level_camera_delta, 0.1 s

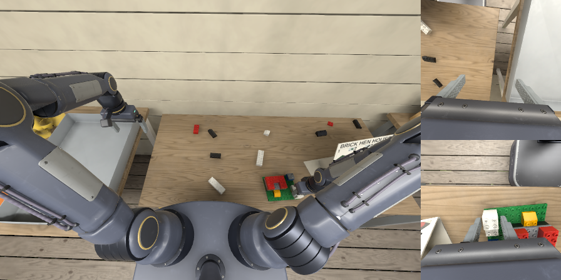R 434 785 206, 0 100 0, -100 0 -7, 41. L -333 528 402, 0 100 0, -100 0 2, 110. Base. Camera 836, 0 83 55, 100 0 0

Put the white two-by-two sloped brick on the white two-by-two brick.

R500496500 L500500500 B500500500
